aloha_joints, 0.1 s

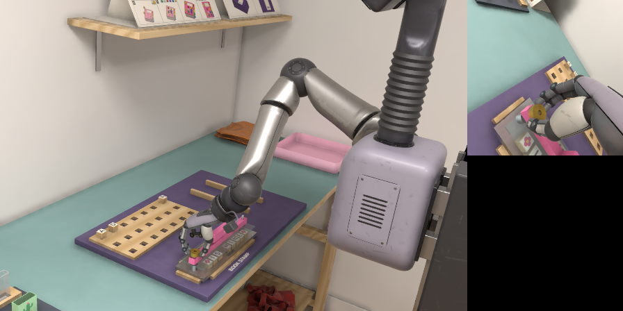R joints 115 19 38 124 37 50 -59, 428 -6 82, 0 0 -100, 98 20 0, 18, tips 13 23 104, 20 54 105, 5 54 106, -8 34 51. Torso joints 811. Base. Camera -90 898 726, 41 -84 -36, -87 -48 11
[2.006, 0.329, 0.663, 2.172, 0.640, 0.878, -1.031, 0.23, 0.013, 0.023, 0.104, 0.020, 0.054, 0.105, 0.005, 0.054, 0.106, -0.008, 0.034, 0.051, 0.811, 0.000, 0.000, 0.000]

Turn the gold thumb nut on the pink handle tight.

[1.943, 0.241, 0.773, 2.117, 0.896, 1.156, -0.801, 0.04, 0.014, 0.031, 0.102, 0.020, 0.050, 0.105, 0.005, 0.050, 0.104, -0.008, 0.034, 0.049, 0.811, 0.000, 0.000, 0.000]
